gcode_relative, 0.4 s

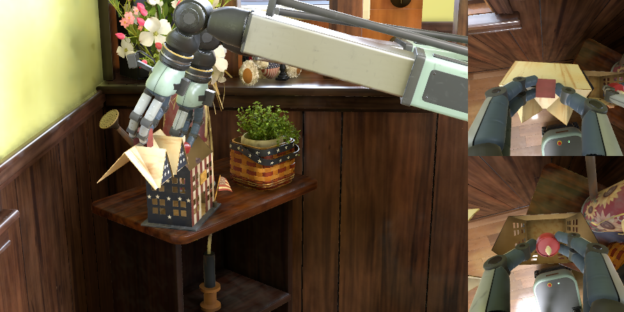R 787 -60 899, 27 -5 -96, -18 -98 0, 29, tips 0 -22 145, 12 22 146, -12 25 146. L 819 118 974, 43 -8 -90, -18 -98 0, 23, tips 0 20 144, 12 -20 146, -12 -20 146. Camera 461 1502 1361, 13 -95 -30, -99 -13 -2

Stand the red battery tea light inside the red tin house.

T1 G91 G1 X4.5 Y0.2 Z-17.3 A1.5 B0.0 C-0.1 S13.5
T2 G91 G1 X0.0 Y0.0 Z0.0 A0.0 B0.0 C0.0 S7.7
